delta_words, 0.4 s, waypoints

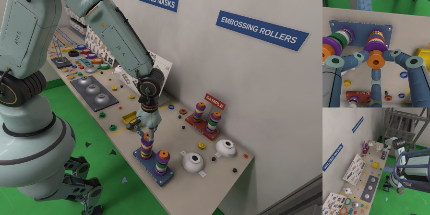R 3 515 426, 1 100 0, -29 0 96, 28, tips 0 -22 146, 18 11 147, -19 11 146. Base. Camera 678, 7 65 76, 99 -11 0

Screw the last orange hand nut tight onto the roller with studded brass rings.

R down 7 tipaway 0 close 15t500509496i488492494m511494495 B500500500
